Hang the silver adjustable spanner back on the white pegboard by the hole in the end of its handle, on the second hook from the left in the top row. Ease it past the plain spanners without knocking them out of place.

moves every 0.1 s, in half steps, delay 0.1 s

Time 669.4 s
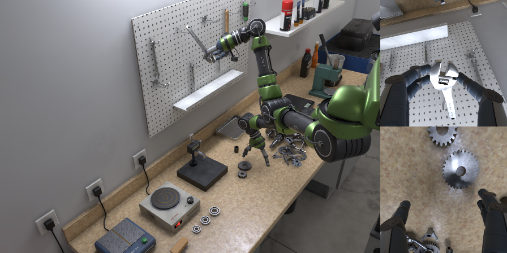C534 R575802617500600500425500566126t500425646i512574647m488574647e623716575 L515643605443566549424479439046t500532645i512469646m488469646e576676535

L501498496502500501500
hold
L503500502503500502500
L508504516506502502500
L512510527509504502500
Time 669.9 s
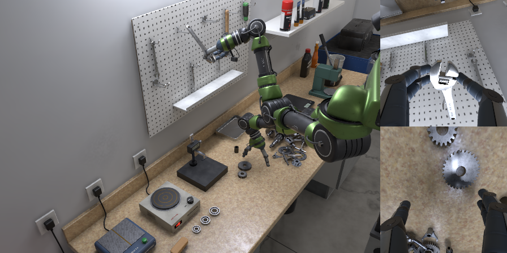C534 R575802617500600500425500566126t500425646i512574647m488574647e623716575 L515643606442565550424479439046t500532645i512469646m488469646e576676535

L513512532510504503500
L513512530
L509510522506502502500
L505508514
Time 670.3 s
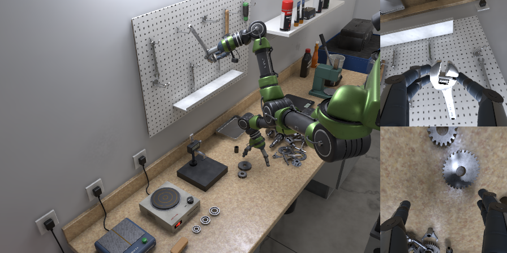C534 R575802617500600500425500566126t500425646i512574647m488574647e623716575 L517645611443562553423481439046t500532645i512469646m488469646e578677535

L500512507
L495514504
L493516502
L492516501
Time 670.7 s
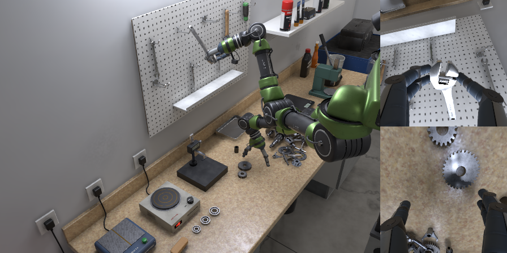C534 R575802617500600500425500566126t500425646i512574647m488574647e623716575 L517647614443561554423481440046t500532645i512469646m488469646e578678535

L493516502
L489524504504500505500
L483536512510500513500
L473548519519500522500
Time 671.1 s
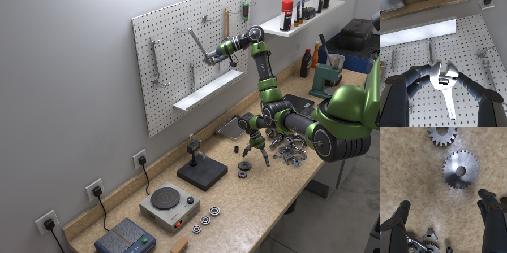C534 R575802617500600500425500566126t500425646i512574647m488574647e623716575 L515651615442560555423481439046t500532645i512469646m488469646e578679534

L465552526525500527500
L459550531529500532500
L454546538530502533500
L450540543530502533500
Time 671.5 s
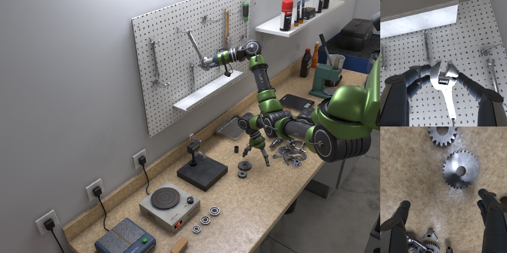C534 R575802617500600500425500566126t500425646i512574647m488574647e623716575 L509659620434544561426477437046t500532645i512469646m488469646e578688530

L446532545530500533500
L442528546530500533500
L440524550530500533500
L439522551530500533500
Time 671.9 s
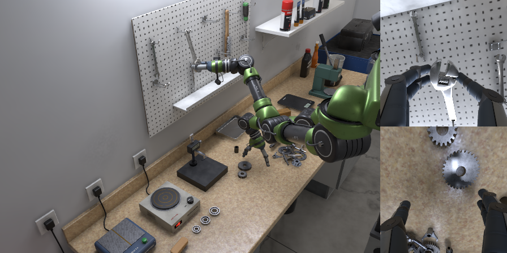C534 R575802617500600500425500566126t500425646i512574647m488574647e623716575 L500664628428521566431475433046t500532645i512469646m488469646e576692528

L439518551529500532500
L449514541523502525500
hold
L488500506507502508500
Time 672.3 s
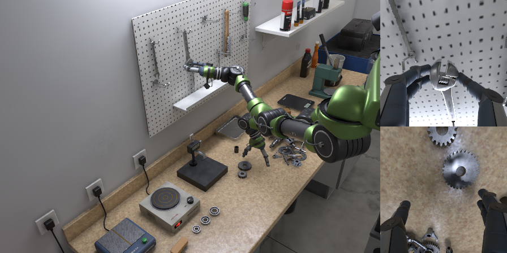C534 R575802617500600500425500566126t500425646i512574647m488574647e623716575 L490667637426500568435474429046t500532645i512469646m488469646e572685530

hold
L500494493
hold
hold
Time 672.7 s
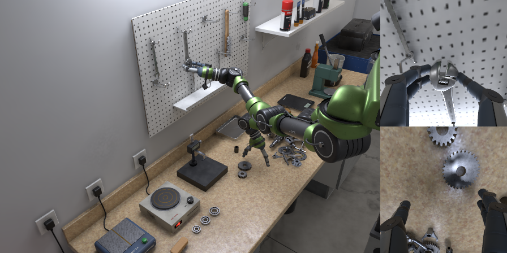C534 R575802617500600500425500566126t500425646i512574647m488574647e624716574 L489667638427497568435474429046t500532645i512469646m488469646e571682531

hold
hold
hold
L503494490
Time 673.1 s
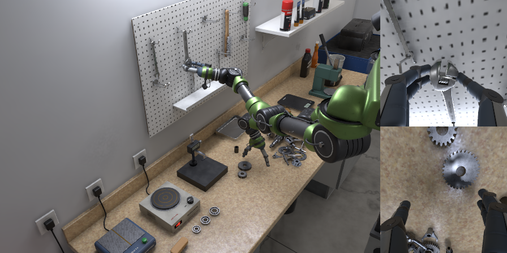C534 R575802617500600500425500566126t500425646i512574647m488574647e623716575 L489667638427497568435473429046t500532645i512469646m488469646e571682531

hold
hold
L502496491
hold
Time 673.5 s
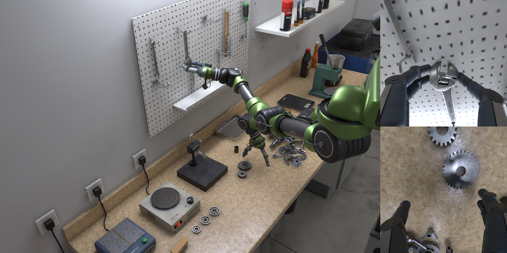C534 R575802617500600500425500566126t500425646i512574647m488574647e623716575 L489667637427497568435473429046t500532645i512469646m488469646e571683530

L500496493
hold
Lt500476493i500521494m500522493
Lt500489498i500510498m500510498
Lt500501500i500499500m500499500
Lt500502500i500498500m500498500
Lt500502500i500497500m500497500
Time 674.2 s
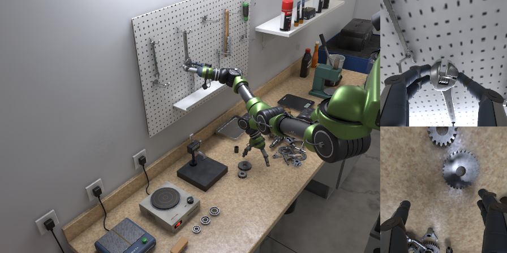C534 R575802617500600500425500566126t500425646i512574647m488574647e623716575 L489667637427497568435473429048t500533645i512468646m488469647e571683530

Lt500503500i500497500m500496500
Lt500509500i500491500m500490500
hold
hold
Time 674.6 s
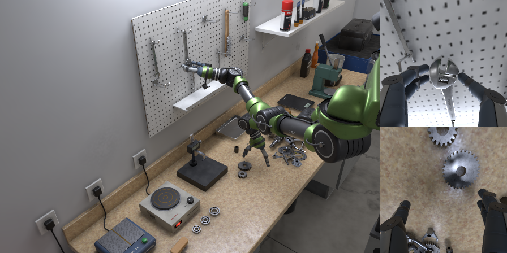C534 R575802617500600500425500566126t500425646i512574647m488574647e623716575 L489667637427497568435474429057t500538645i512463646m488464647e571683530

Lm500497500
hold
L507498488
L517498480
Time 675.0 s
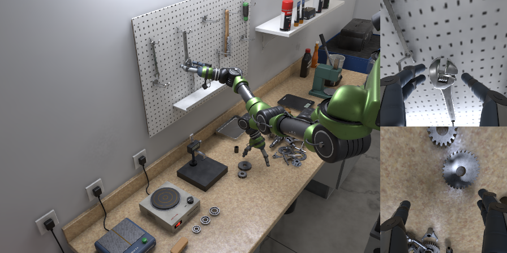C534 R575802617500600500425500566126t500425646i512574647m488574647e623716575 L489667637427497568435474429069t500543645i512457646m488457647e571683530

L535498464
L554498448
L572498432
L585498421
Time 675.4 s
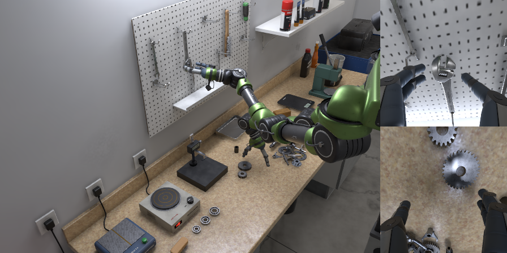C534 R575802617500600500425500566126t500425646i512574647m488574647e623716575 L495667632427498568435473429069t500543645i512457646m488457647e574691527

L582498422
L574498428
L553498447
hold
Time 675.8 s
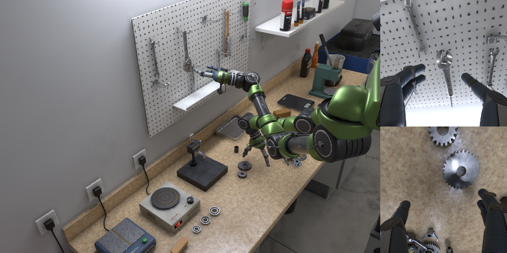C534 R575802617500600500425500566126t500425646i512574647m488574647e623716575 L508667621427498568435473429069t500543645i512457646m488457647e581706520

hold
hold
hold
hold
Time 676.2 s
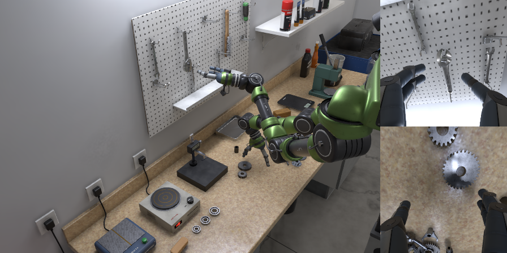C534 R575802617500600500425500566126t500425646i512574647m488574647e623715575 L510667619427497568435474429069t500543645i512457646m488457647e583710517

hold
hold
hold
L501498498
hold
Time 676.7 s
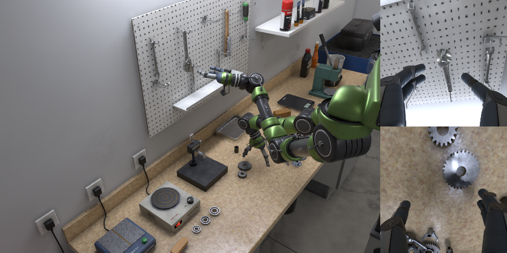C534 R575802617500600500425500566126t500425646i512574647m488574647e623716575 L510667619427497568435474429069t500543645i512457646m488457647e583710517

hold
hold
hold
hold
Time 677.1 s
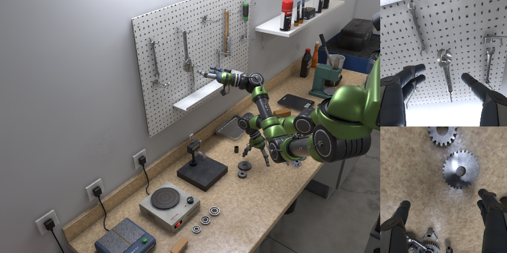C534 R575802617500600500425500566126t500425646i512574647m488574647e623715575 L510667619427497568435473429069t500543645i512457646m488457647e583709517

hold
hold
hold
hold
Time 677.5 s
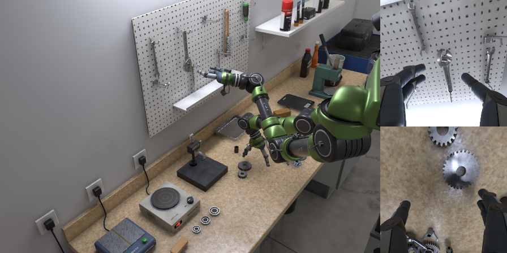C534 R575802617500600500425500566126t500425646i512574647m488574647e623715575 L510667619427497568435474429069t500543645i512457646m488457647e583709517

done
